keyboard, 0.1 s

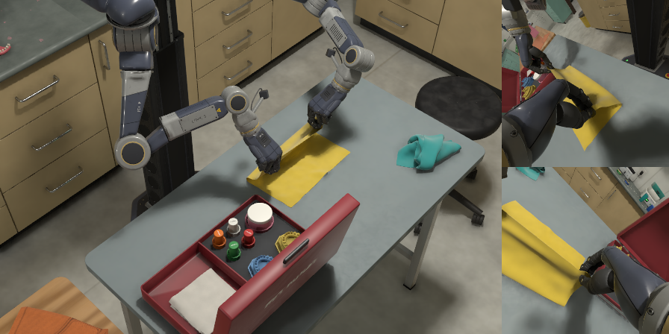R 47 1462 1320, -6 100 5, 81 8 -59, 0, tips 16 45 122, 24 56 126, 6 52 123, -10 43 56, -22 42 51. L 212 1467 1510, 4 100 3, 87 -5 49, 0, tips 18 -44 122, 24 -57 125, 6 -57 125, -10 -43 56, -22 -42 51. Base. Camera 2353, 0 74 67, 100 0 0

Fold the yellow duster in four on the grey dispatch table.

R> d9 f10 s8 i1 j2 L> d9 f9 s8 i1 e1 l2
